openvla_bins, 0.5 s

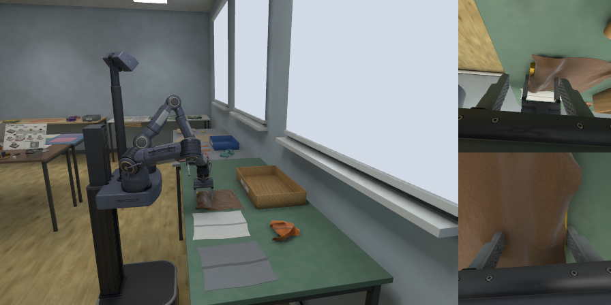R -151 272 1653, 0 97 25, -98 5 -19, 85. L -221 139 1822, 13 87 -47, 98 -4 19, 70. Base. Camera 688, 0 -97 -25

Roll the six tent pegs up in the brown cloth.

130 126 128 128 128 128 197 128 128 128 128 128 128 162 128 128 128
